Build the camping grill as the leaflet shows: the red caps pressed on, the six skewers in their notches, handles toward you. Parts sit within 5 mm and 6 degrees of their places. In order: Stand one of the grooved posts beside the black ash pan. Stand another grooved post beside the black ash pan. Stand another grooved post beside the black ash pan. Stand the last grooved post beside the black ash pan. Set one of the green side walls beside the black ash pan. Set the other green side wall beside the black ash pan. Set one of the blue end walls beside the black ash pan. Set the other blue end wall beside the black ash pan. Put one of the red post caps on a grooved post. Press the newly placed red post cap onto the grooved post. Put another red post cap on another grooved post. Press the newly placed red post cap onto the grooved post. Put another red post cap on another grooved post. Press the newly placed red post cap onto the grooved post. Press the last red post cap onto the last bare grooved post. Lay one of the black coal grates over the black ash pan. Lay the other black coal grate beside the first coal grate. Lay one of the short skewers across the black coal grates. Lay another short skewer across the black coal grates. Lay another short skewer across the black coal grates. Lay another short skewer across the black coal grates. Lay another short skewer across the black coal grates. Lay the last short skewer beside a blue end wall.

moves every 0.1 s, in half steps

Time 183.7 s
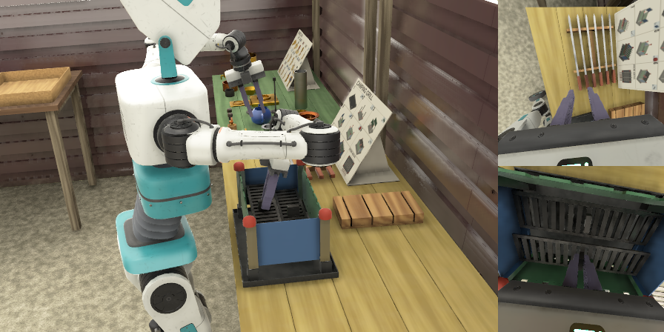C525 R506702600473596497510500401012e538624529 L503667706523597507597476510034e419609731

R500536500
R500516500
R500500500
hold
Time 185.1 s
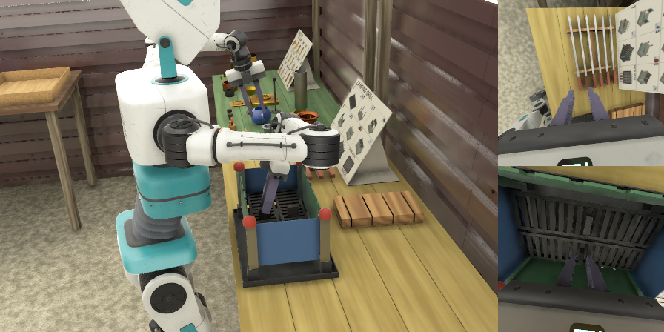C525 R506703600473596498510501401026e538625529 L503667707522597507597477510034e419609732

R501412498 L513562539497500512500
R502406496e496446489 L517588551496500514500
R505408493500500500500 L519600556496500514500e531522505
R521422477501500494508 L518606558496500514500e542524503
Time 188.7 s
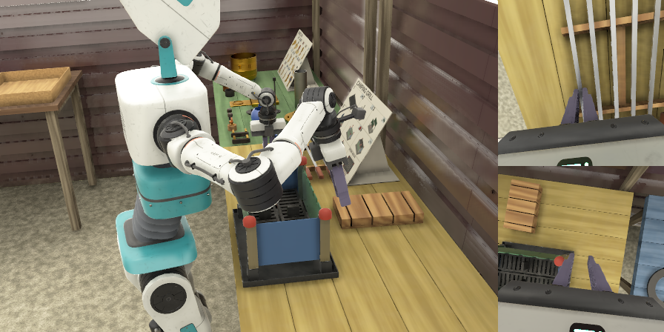C525 R554666544523597507510505401034e503617475 L511728732500600500599500511009e446624730

L501472498
L500442496500504500500
L497418481500514500500
L496408465500524500500
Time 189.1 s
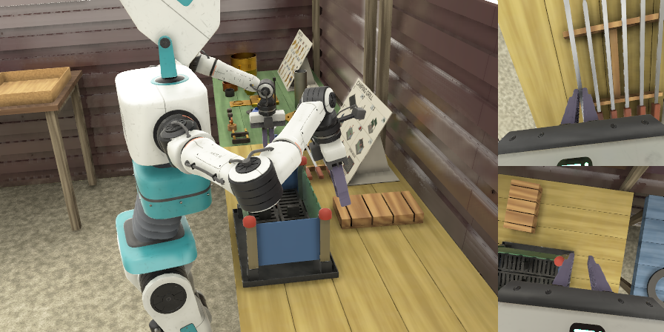C525 R554666544523597507510505401034e503617475 L511717730500600500600500506009e442620731

L496402450500532500500
L496400439499540502500e485464500
L495398437499542502500
L494400434499544502500
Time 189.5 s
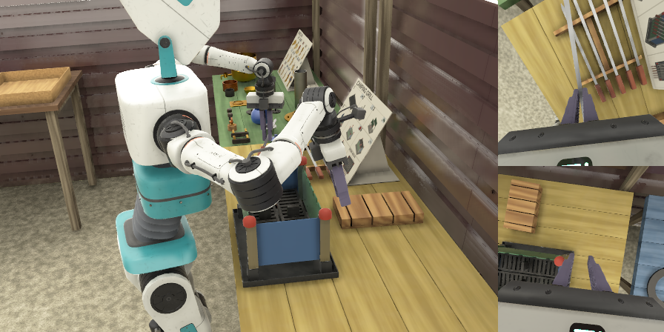C525 R554666544523597507510505401034e503617475 L510695717501600501597500477009e438613731

L493408427499546502500
L493418418499546502500
L493434403499546502500
L491454391499548502500e534468487
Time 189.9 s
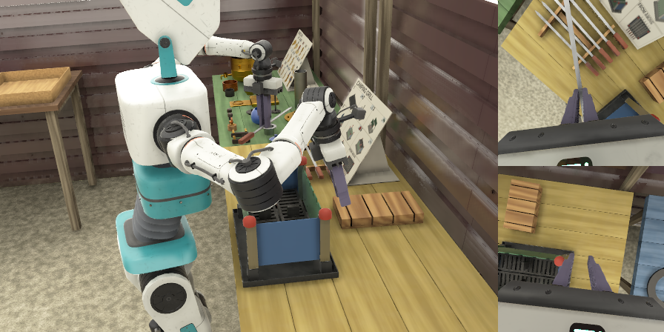C525 R554666544523597507510505401034e503617475 L509676699500600501583500445009e440607730

L491474387499548502500e546466481
L491490382497544501500
L492500380498542499500
L492504380498542499500
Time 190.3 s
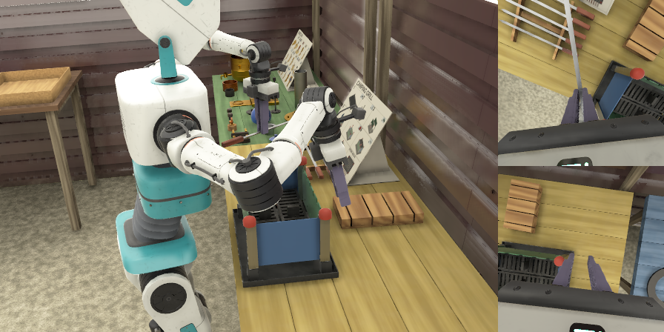C525 R554666544523597507510505401034e503617475 L507673673500600501559501419009e453601724

L489508381497544501500
L489514381497544501500e582482444
L491520382498542499500e583484436
L493524388498540499500e580492433
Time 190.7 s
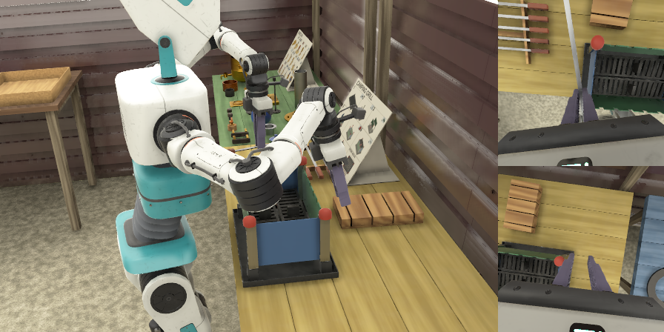C525 R554666544523597507510505401034e503617475 L504676647500600501528501404009e471597712

L495530408498532499500
L496536435497524501500
L498540464497514501500
L500540485498504499500
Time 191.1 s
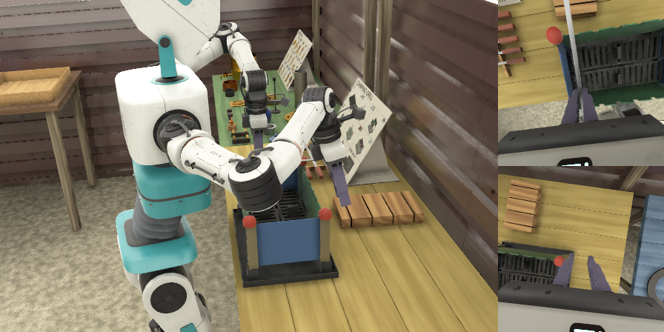C525 R554666544523597507510505401034e503617475 L503684632499600501509501400009e483599701

L501524494
L500506500
hold
hold
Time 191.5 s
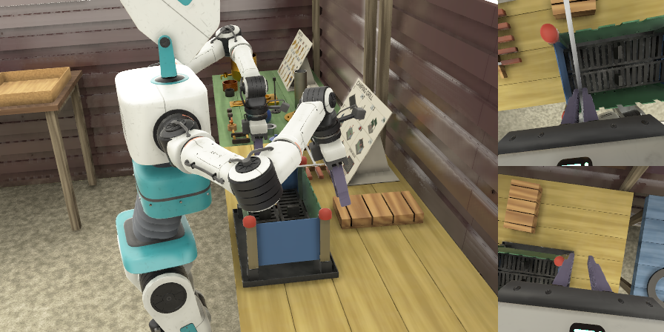C525 R554666544523597507510505401034e503617475 L503687631500600500509500400009e484601701

L500500500
L500504500
L500508500
L500510500
L500510500
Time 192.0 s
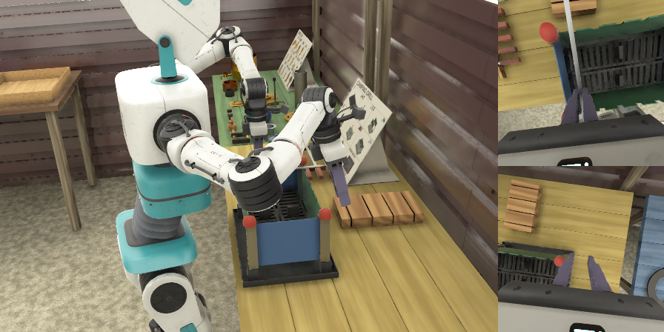C525 R554666544523597507510505401034e503617475 L503688631500600500509500400009e484602701

L500510500
L498510499
L498510499
L500510500
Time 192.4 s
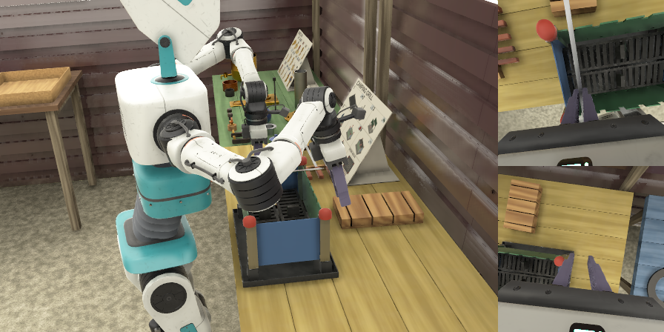C525 R554666544523597507510505401034e503617475 L503691631500600500510500400009e485603701

L502510501
L500508500
L500504500
hold
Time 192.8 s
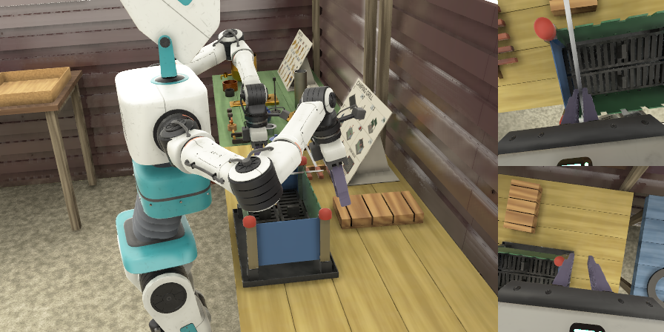C525 R554666544523597507510505401034e503617475 L503692631500600500510500400009e485604701

hold
L500500500500502500515
hold
L500500500500500500500
hold
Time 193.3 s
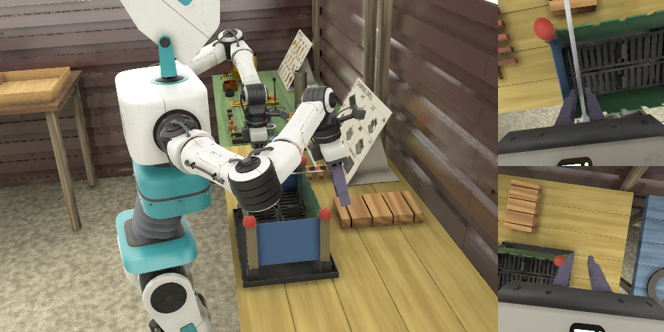C525 R554666544523597507510505401034e503617475 L503692631500600500509500400024e485604701

hold
hold
L500486500
L500458500
L501444512500496500503
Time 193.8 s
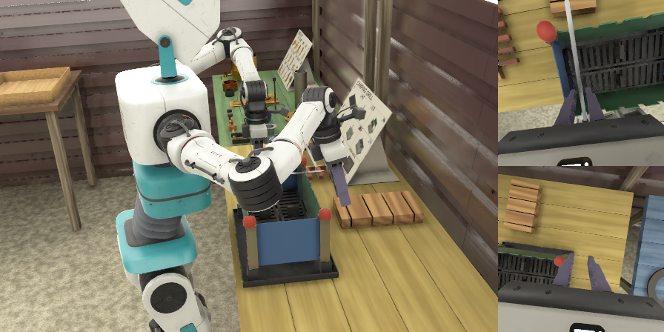C525 R554666544523597507510505401034e503617475 L503688631500600500509500400024e484602701

L505450528500486500500
L509474554500476500500
L514506581500464500500e448504553
L519528600499456502500e441518559
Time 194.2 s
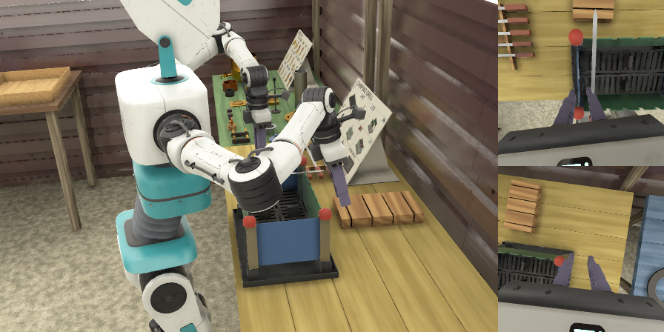C525 R554666544523597507510505401034e503617475 L505682640501600500523500403027e475600710

L521534610500452500500e437524558
L522536613502448501500
L520534612502448501500
L520534614502450501500
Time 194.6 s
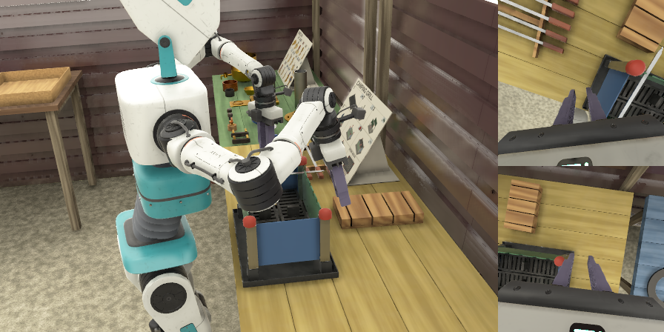C525 R554666544523597507510505401034e503617475 L510690667499600499562500421027e461606722

L521534615503450499500
L522536613501450498500
L522534613501450498500e464518517
L521534615502448501500e475514511
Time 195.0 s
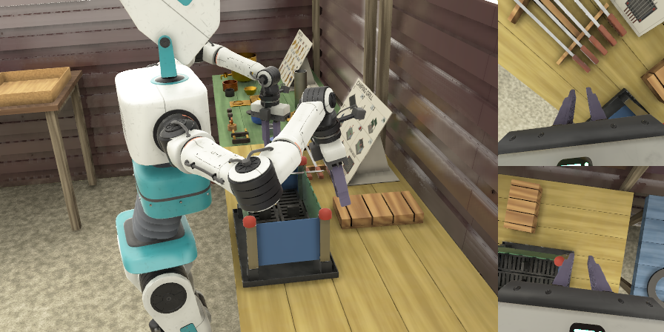C525 R554666544523597507510505401034e503617475 L514698693500600499587500451027e451611728

L522534613502448501500e486516507
L520536612503450499500
L522534613503450499500
L522536604501454498500
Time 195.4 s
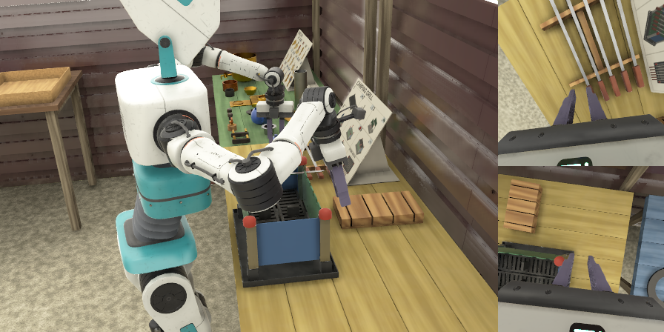C525 R554666544523597507510505401034e503617475 L519706719499600499599501489027e449616729

L518540587501462498500
L513542560503474499500
L507546529502486501500
L505536509
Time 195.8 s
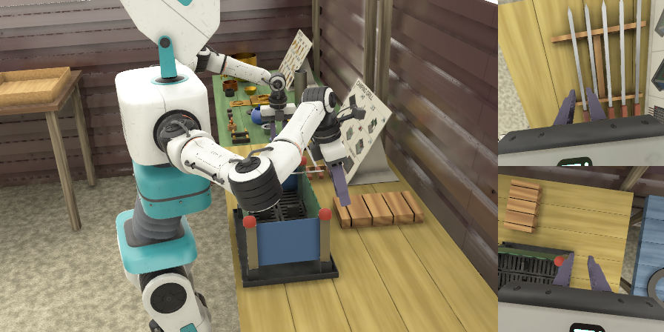C525 R554666544523597507510505401034e503617475 L522716733499600499599501511027e453621728

L502516501
L501502498501500498500
L501500498
hold
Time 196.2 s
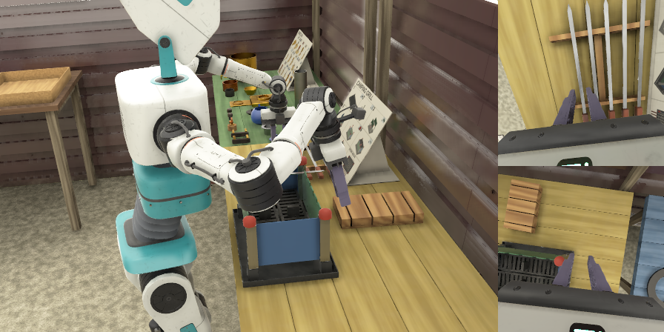C525 R554666544523597507510505401034e503617475 L522718733500600500599500511027e453622728

hold
L500522500
L500544500
L500550500500502500500
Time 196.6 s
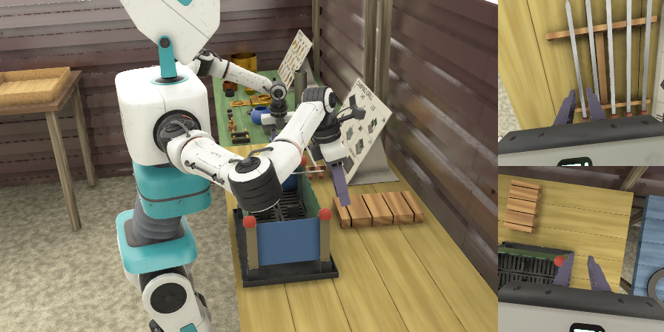C525 R554666544523597507510505401034e503617475 L522724733500600500599500511027e454624727

L500540500
L500522500
L500506500
hold
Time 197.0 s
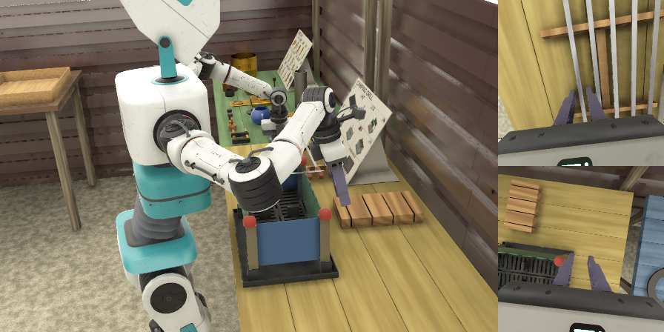C525 R554666544523597507510505401034e503617475 L522728733500600500599500510027e456626727

L500500500500500500473
L500500500
hold
hold
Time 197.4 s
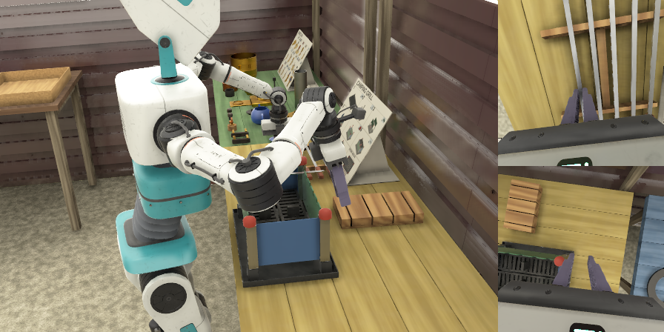C525 R554666544523597507510505401034e503617475 L522728733500600500599500510009e456626727

hold
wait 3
L501472498e492478503
L500442496500502500500
L496420481500512500500
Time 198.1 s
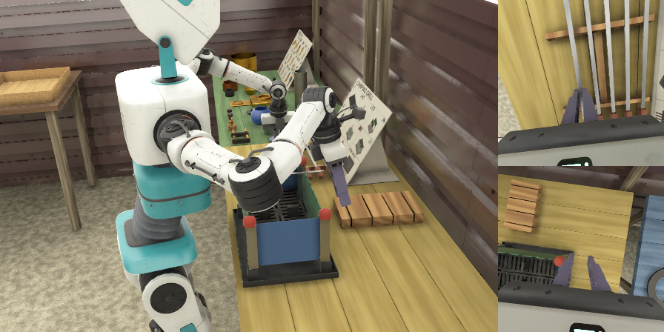C525 R554666544523597507510505401034e503617475 L522720732500600500600500508009e454623727

L493410462500522500500
L491404446500530500500
L490402434499536502500
L489404432499538502500
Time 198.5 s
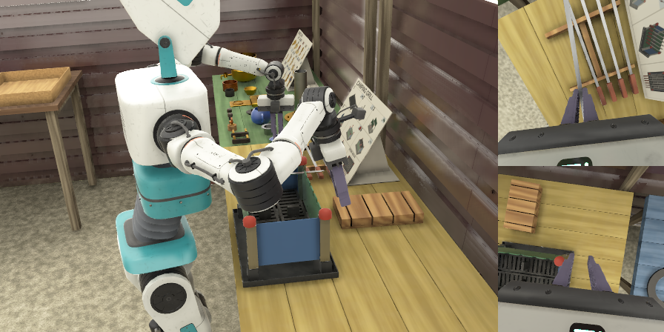C525 R554666544523597507510505401034e503617475 L520698719501600500599499484009e448614729

L490406430499540502500e493462497
L489410425499540502500e499458493
L488416418499540502500e506466492
L485432406499542502500e514470489
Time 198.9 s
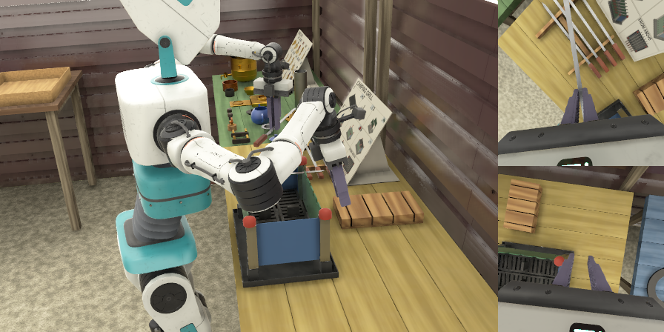C525 R554666544523597507510505401034e503617475 L517679702500600500589500454009e447606728

L483448396499544502500
L483468390499542502500
L483484385500540500500
L482496383497540501500
